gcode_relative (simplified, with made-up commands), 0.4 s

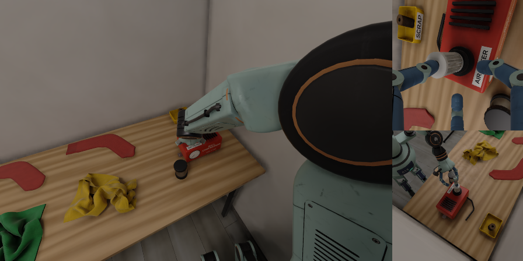R 503 114 154, 56 -10 -82, -81 12 -57, 58, tips 0 -37 147, 32 19 146, -32 18 146. Camera 55 192 657, 68 -16 -72, -23 -97 0

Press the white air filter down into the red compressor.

G91 G1 X-1.7 Y-0.4 Z-10.1 A0.0 B0.0 C0.0 S46.6
